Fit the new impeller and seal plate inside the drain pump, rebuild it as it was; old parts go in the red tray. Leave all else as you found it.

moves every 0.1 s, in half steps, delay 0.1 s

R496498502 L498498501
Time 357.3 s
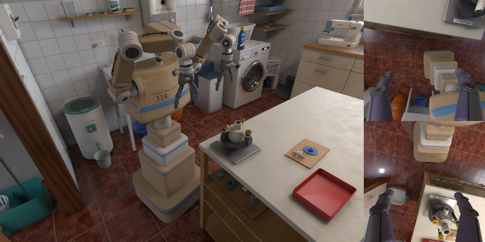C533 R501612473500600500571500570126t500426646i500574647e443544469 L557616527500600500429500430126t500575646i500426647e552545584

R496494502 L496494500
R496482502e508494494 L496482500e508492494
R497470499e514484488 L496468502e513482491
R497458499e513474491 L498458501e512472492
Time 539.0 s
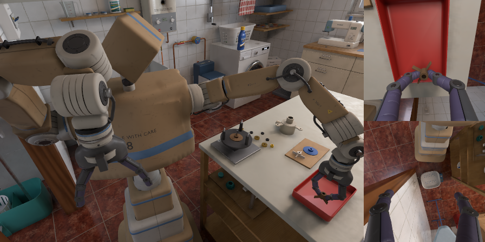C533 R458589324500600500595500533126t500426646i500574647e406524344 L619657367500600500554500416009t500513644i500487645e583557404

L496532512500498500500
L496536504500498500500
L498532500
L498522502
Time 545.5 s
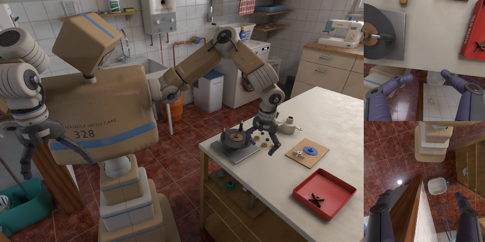C533 R417589344500600500595500530126t500426646i500574647e365524365 L572634406500600499569499428055t500543644i500471631e539541450

L484480545502488500500t500490491
L484482545500488502500t500493497
L484482547500486502500t500497503i500513495
L482484547500488500500t500506503i500501500
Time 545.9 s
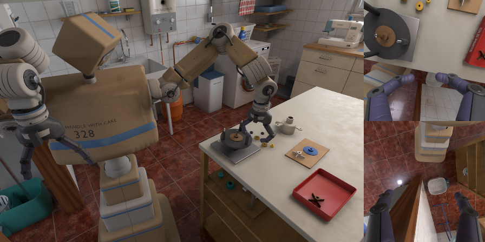C533 R417589344500600500595500530126t500426646i500574647e365524365 L568630417500600500576499435038t500529630i500474631e536539459

L482484547502488500500t500499498
L482484547502488500500i500494502
L484484547500488500500
L484486547500488500500t500498499
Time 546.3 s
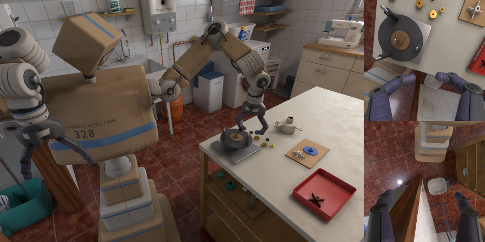C533 R417589344500600500595500530126t500426646i500574647e365524365 L565628426500600500582500442036t500528631i500476630e532537468

L482488549500488500500
L482490549502490500500
L482492547502490500500e483506535
L482496547500490502500e488518541
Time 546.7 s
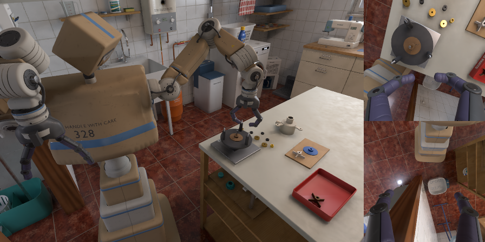C533 R417589344500600500595500530126t500426646i500574647e365524365 L563626435501600499586499449036t500527630i500474630e527536476

L484506545500492502500e489518536
L486516541502494500500
L491524524502496500500
L494528510500496500500
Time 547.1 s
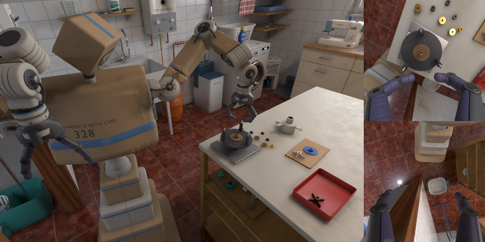C533 R417589344500600500595500530126t500426646i500574647e366524365 L559627446500600500589500455035t500527630i500474630e523540485

L498520504
hold
hold
L496496500
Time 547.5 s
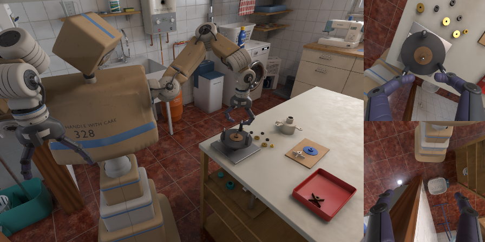C533 R417589344500600500595500530126t500426646i500574647e366524365 L559632447500600500590500457035t500527630i500474630e525542486

L496498502
L501510516500498500500
L505522528500496500500
L507528524
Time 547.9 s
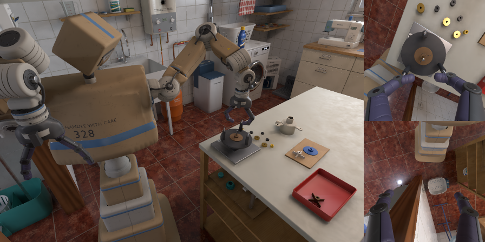C533 R417589344500600500595500530126t500426646i500574647e366524365 L559632447500600500590500457035t500527630i500474630e524542486

L503530514
L498518506
L498504502
hold
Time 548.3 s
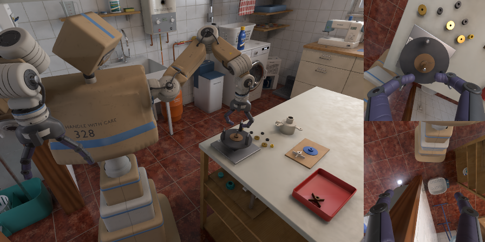C533 R417589344500600500595500530126t500426646i500574647e366524365 L560639451500600500591500458035t500527630i500474630e526545488

hold
L498514502500498498500i500501500
L498532502t500499500
L496544500
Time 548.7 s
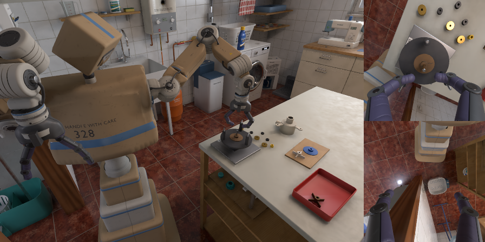C533 R417589344500600500595500530126t500426646i500574647e365524365 L561640452500600500591500459035t500527630i500474630e526546488

L496548500500500500500
L498544502
L498540502
L498530502
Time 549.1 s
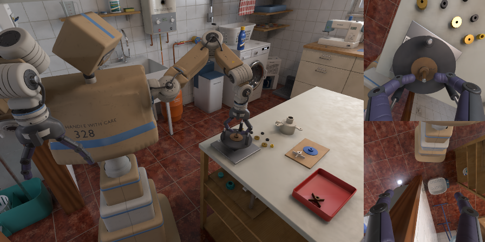C533 R417589344500600500595500530126t500426646i500574647e366524365 L561651452500600500591500459034t500526630i500475630e530551487

L498518500
hold
hold
hold
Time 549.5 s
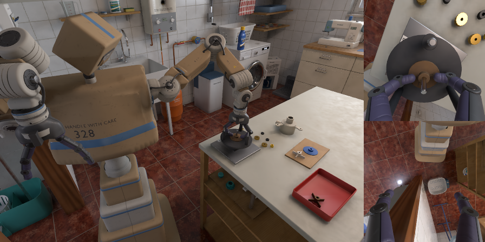C533 R417589344500600500595500530126t500426646i500574647e365524365 L561656452500600500591500459034t500526630i500475630e532553486

Lt500496500i500504500
hold
Lt500496500i500504500
L496498502t500497500i500504500
Li500504500
